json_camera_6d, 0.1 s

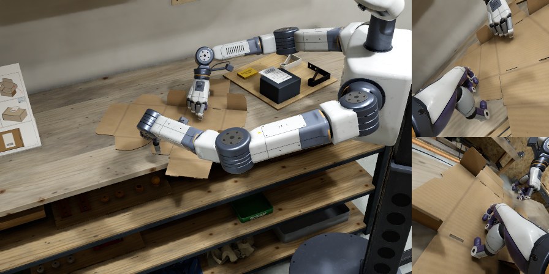R -10 -84 1957, 2 79 61, -20 60 -77, 29, tips 16 16 107, 16 78 107, 6 43 74, -10 40 66, -22 39 59. L -168 27 1765, 1 72 69, 18 68 -71, 30, tips 16 -16 107, 16 -78 108, 6 -44 75, -9 -40 66, -21 -39 60. Base. Camera 1121, -3 -79 -61
{"right": {"position": [-0.010, -0.084, 1.957], "rotation": [0.979, 0.108, -0.171, -0.202, 0.599, -0.775], "gripper": 0.029, "thumb": [0.016, 0.016, 0.107], "index": [0.016, 0.078, 0.107], "middle": [0.006, 0.043, 0.074], "ring": [-0.010, 0.040, 0.066], "little": [-0.022, 0.039, 0.059]}, "left": {"position": [-0.168, 0.027, 1.765], "rotation": [0.983, -0.135, 0.124, 0.183, 0.677, -0.713], "gripper": 0.030, "thumb": [0.016, -0.016, 0.107], "index": [0.016, -0.078, 0.108], "middle": [0.006, -0.044, 0.075], "ring": [-0.009, -0.040, 0.066], "little": [-0.021, -0.039, 0.060]}, "base": [0.000, 0.000, 0.000]}

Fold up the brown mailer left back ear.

{"right": {"position": [-0.009, -0.069, 1.970], "rotation": [0.980, 0.094, -0.178, -0.198, 0.600, -0.775], "gripper": 0.034, "thumb": [0.014, 0.014, 0.108], "index": [0.015, 0.084, 0.110], "middle": [0.006, 0.043, 0.075], "ring": [-0.010, 0.040, 0.066], "little": [-0.021, 0.039, 0.059]}, "left": {"position": [-0.171, 0.028, 1.768], "rotation": [0.983, -0.136, 0.125, 0.184, 0.678, -0.711], "gripper": 0.030, "thumb": [0.016, -0.016, 0.107], "index": [0.016, -0.078, 0.108], "middle": [0.006, -0.044, 0.075], "ring": [-0.010, -0.040, 0.067], "little": [-0.021, -0.039, 0.059]}, "base": [0.000, 0.000, 0.000]}
